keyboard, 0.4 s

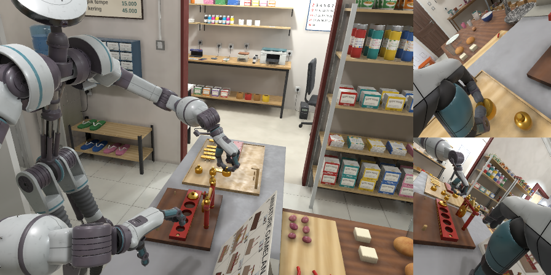R -107 626 670, 33 87 36, 58 -49 66, 119, tips 21 -14 152, 30 130 154, 6 130 154. L 121 696 1195, 4 100 -3, -84 5 53, 0, tips 24 -44 132, 27 -71 135, 9 -55 78. Base. Camera 1620, 1 41 91, 100 -4 0

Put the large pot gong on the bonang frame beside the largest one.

L> a23 r47 s34 e4
